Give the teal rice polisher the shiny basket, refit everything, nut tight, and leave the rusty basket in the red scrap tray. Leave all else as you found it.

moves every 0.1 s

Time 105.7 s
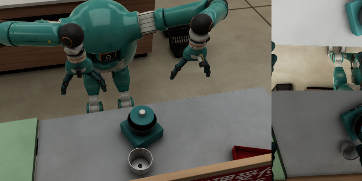C548 R454667402500600499598500518126t500425646i512574647m488574647e385626427 L557678431500600501402500482126t500575645i512426647m488426647e588639495

hold
B500502498
B501506491
B502512482
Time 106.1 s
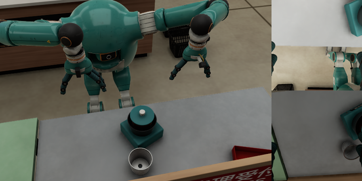C548 R453667402500600499599500516126t500425646i512574647m488574647e385626427 L557677429500600501401500484126t500575645i512426647m488426647e589639494

B502518474
B503523467
B504527461
B505531456
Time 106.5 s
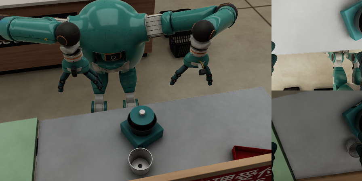C548 R450667403500600499600500505126t500425646i512574647m488574647e385626435 L556678419500600501400500494126t500575645i512426647m488426647e595639481

B506533452
B506534450
B505534450
B505534451
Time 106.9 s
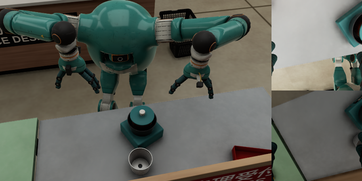C548 R447667405500600499599500490126t500425646i512574647m488574647e387626446 L554678405500600501400500509126t500575645i512426647m488426647e601639460

B505532453
B505529457
B504525463
B503521469
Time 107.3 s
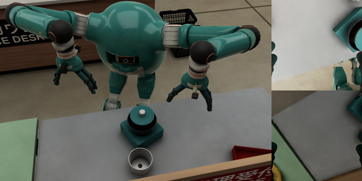C548 R444667407500600500597500478126t500425646i512574647m488574647e391626456 L551678393500600501402500522126t500575645i512426647m488426647e604639441

B502516477
B502510485
B501504494
hold
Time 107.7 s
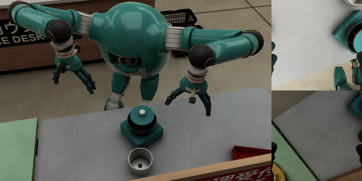C548 R444667407500600500597500474126t500425646i512574647m488574647e392626459 L549678389500600501403500526126t500575645i512426647m488426647e605639434

hold
hold
hold
hold
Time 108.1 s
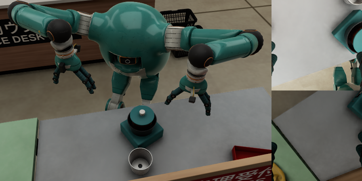C548 R443667407500600500597500474126t500425646i512574647m488574647e392626459 L549678390500600501403500526126t500575645i512426647m488426647e605639434

hold
L491504503500508500500t500497500i500503500m500503500
L481508507500516500500t500488500i500512500m500512500e494502492
L472512510500519500500t500488500i500512500m500512500
